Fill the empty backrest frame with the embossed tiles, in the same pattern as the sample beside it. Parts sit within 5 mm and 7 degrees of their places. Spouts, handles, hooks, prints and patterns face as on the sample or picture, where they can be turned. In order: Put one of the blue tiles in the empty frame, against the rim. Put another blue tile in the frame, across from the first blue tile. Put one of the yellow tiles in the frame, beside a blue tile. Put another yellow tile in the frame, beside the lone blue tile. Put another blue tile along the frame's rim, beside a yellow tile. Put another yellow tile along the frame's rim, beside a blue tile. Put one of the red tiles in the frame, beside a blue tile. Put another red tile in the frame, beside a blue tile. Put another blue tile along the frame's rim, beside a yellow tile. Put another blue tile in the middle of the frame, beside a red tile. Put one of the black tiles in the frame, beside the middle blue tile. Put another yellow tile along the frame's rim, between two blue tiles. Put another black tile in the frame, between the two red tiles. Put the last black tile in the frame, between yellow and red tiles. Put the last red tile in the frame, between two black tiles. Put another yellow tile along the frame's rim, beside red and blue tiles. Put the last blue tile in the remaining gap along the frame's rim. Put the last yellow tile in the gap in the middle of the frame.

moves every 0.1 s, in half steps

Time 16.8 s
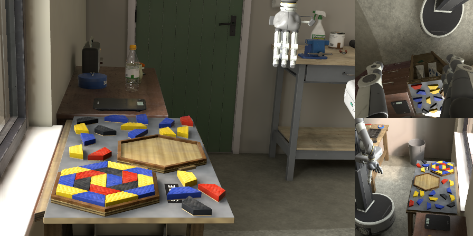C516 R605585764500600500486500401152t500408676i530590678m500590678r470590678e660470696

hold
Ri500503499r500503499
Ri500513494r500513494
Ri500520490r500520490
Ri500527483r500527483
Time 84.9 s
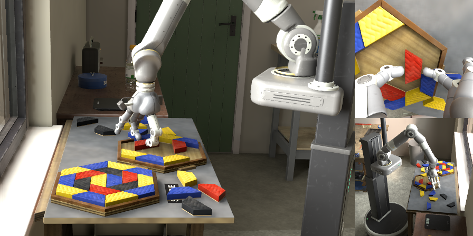C516 R480647682500600500442500581042t500465658i530619661m500531660r470619661e531495699

R500486502e506494511
R500478508500496500500t500501500i500503498r500503498
R499470522500492500500
R497468542500484498500
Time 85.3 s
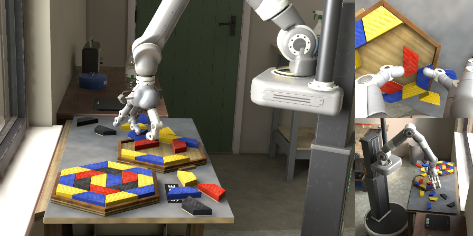C516 R479642685499600500438499578042t500466658i530625657m500531660r470625657e533492702

R494474564500476498500
R493484580500472500500
R493492589498468500500
R492498590500466500500
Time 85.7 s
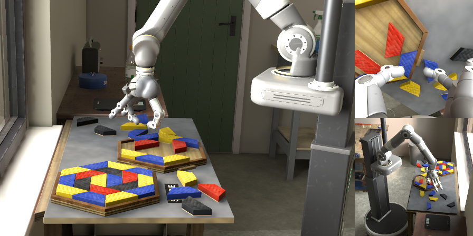C516 R478638701500600500424500565042t500466658i530625657m500531660r470625657e536490713

R492502592500466500500
R492500590500466500500
R492500590500466500500
R492500592500466500500
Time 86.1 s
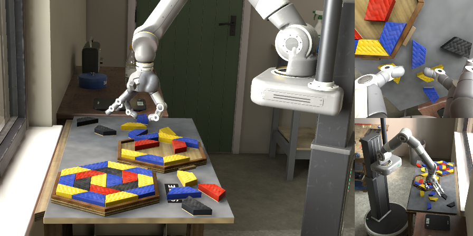C516 R477639721500600500409500542042t500466658i530625657m500531660r470625657e538492727

R490500592500466500500
R490500590500466500500
R492500590502466500500
R492500592502466500500
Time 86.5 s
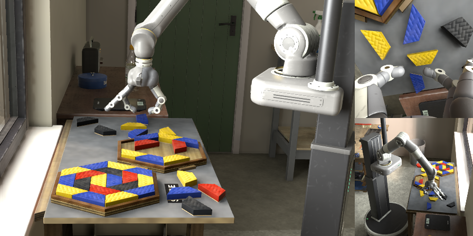C516 R475639744500600500401500513042t500466658i530625657m500531660r470625657e541496739

R492504592500466500500e513528560
R491508586500468500500e512530556
R493512576500472500500
R496512556500478500500
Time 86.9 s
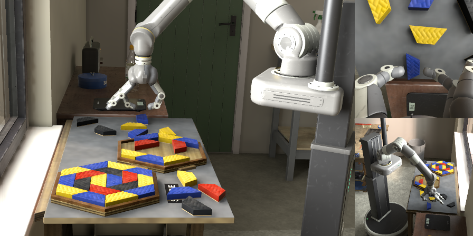C516 R473641762500600499400500490042t500466658i530625657m500531660r470625657e544503751

R496510538502486500500
R499506522502492500500
hold
hold
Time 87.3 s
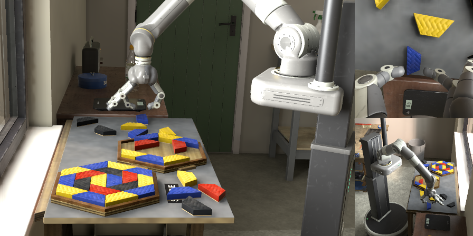C516 R473642766500600500401500485042t500466658i530625657m500531660r470625657e544505754

hold
hold
R498516498
R498530498500502500500
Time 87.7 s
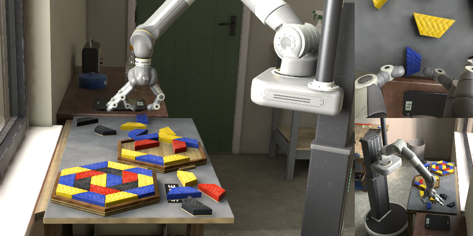C516 R473644765500600500401500485042t500466658i530625657m500531660r470625657e543506754

R500536498
R500532500t500505500m500495500
R502522500t500506500
R500510500m500495500
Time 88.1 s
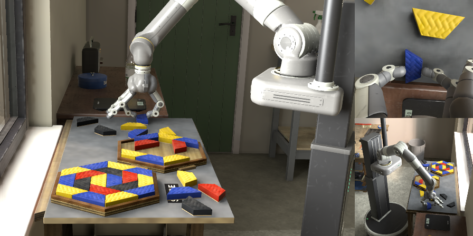C516 R473650765500600500401500486034t500470658i530625657m500527660r470625657e541510755

R500504500t500504500m500496500
Rt500499499m500498499
Rt500500499i500498502m500497499r500498502
Ri500496503r500496503
R500498500i500495504r500495504
R500492500r500496503
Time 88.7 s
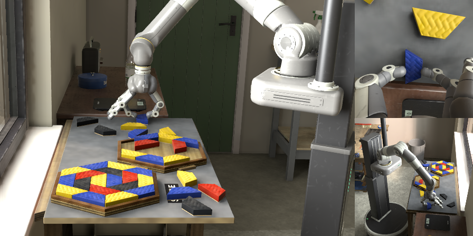C516 R473650765500600500401500486033t500470658i530621660m500526660r470621660e541510755

R500484498t500502499i500494505r500494505
R503472497500498500500i500494505m500497499r500494505
R504462491500494500500
R511458476500486500500i500499501r500499501
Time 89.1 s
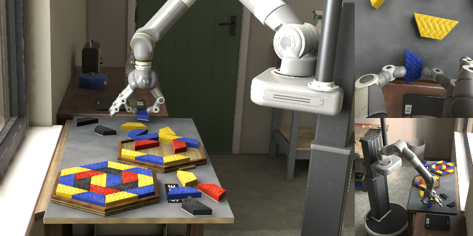C516 R473645764500600500401500484033t500470658i530615665m500526660r470614666e543506754

R517458459500478500500
R525468444500470500500i500502498r500502499
R529480435500466500500i500503498r500503498
R530490431498462498500
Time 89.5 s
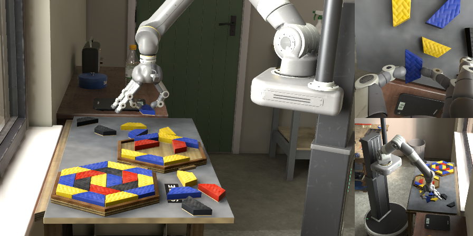C516 R478637753499600500407499463033t500470658i530616664m500526660r470616665e548497749

R530496431498462498500i500499501
R532500431500462500500i500499501e509482486
R532500431500462500500i500500499
R532500431498462498500
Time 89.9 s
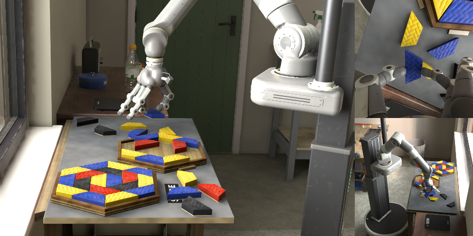C516 R485637738500600500422500437033t500470658i530616664m500526660r470618663e549493745

R530500429498462498500
R532500429500462500500
R532498429500462500500
R532500431498462500500
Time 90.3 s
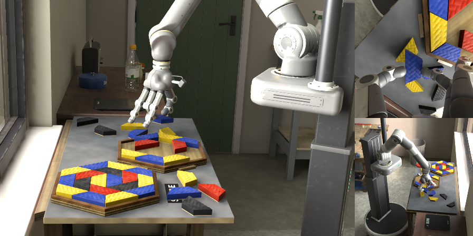C516 R492637722500600500444500417033t500470658i530612667m500526660r470618663e550490740

R530500431498462500500
R532500431500462500500
R532500431500462500500
R532500429498462500500
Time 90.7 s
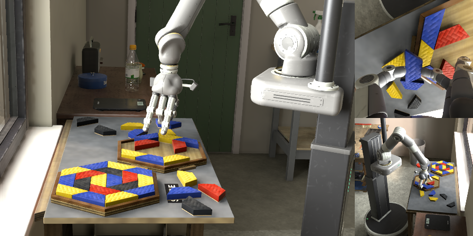C516 R499637706500600500471500404033t500470658i530612667m500526660r470618663e549487734

R532500431500462498500
R532500431500462500500
R532500429498462500500
R532500429498462500500e487500477
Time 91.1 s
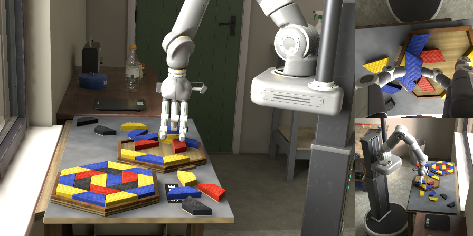C516 R506637691500600500501500400033t500470658i530612667m500526660r470618663e547486727

R530500431500462500500e485502474
R530500431500462500500
R532500429498462500500
R532502429498464500500
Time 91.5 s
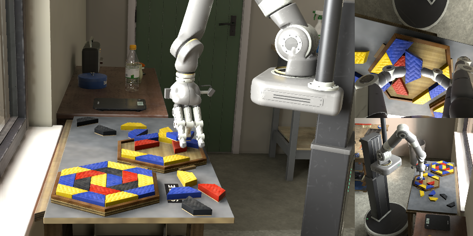C516 R512637675500600500530500405033t500470658i530612667m500526660r470618663e544486721

R531506433500464500500
R528510439500466500500
R524512446500470500500
R516510463498480500500
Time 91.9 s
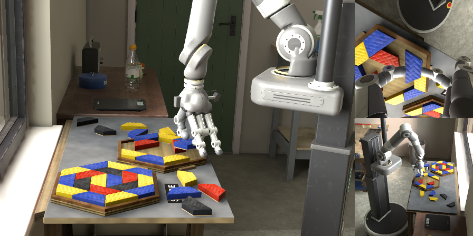C516 R518639661500600500553500415033t500470658i530612667m500526660r470618663e539488712

R509506477498488500500
R504502491
hold
hold
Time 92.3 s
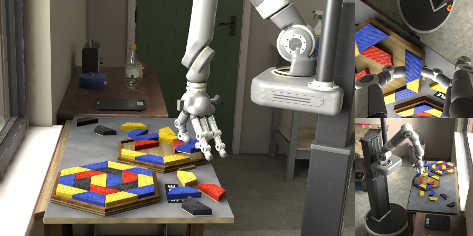C516 R520640658500600500558500419033t500470658i530612667m500526660r470618663e537489711

R500500502500500500500
R500502502
R500508502
R500514500
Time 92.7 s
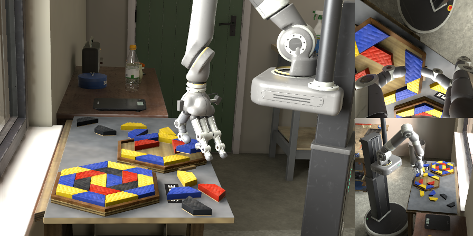C516 R520641658500600500558500419033t500470658i530612667m500526660r470618663e537489711

R502516500500498500500
R502518500
R502520498
R502520498i500505496m500498500
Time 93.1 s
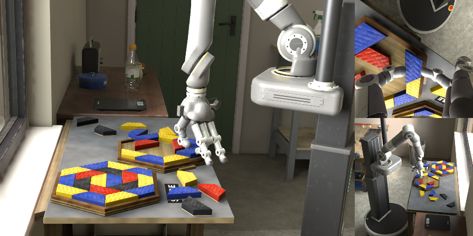C516 R520644658500600500559500419033t500470658i530612667m500526660r470618663e534492709

R503514497t500501500i500502499m500499500
R500508498t500499500i500501500m500501500
Rt500497500m500502500
Rt500496500m500504500
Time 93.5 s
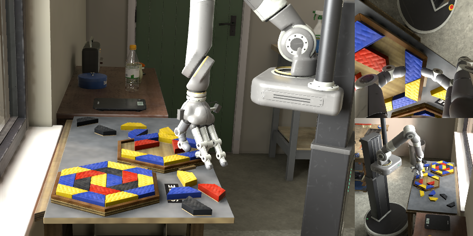C516 R520647658500600500559500419034t500469658i530613667m500527660r470618663e532493707

Rm500504500
Ri500506495m500504500r500503497
Ri500507494r500505496
R502498500i500510492r500506495
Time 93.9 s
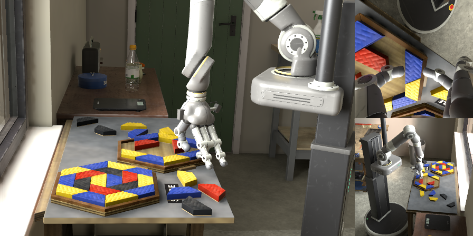C516 R520647658500600500559500419041t500466658i530613667m500531660r470619662e532493707

R502492500
R501484496i500509493r500502498
R498474483500504500500i500505495
R495468468500506498500
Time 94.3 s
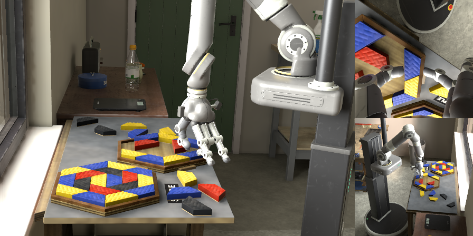C516 R520645657500600500558500419043t500466658i530621660m500532660r470623658e534491708

R491470447500510498500i500504496r500503497
R489478428498514500500i500503497e487510475
R490490414498514500500i500503497
R490498408498516500500
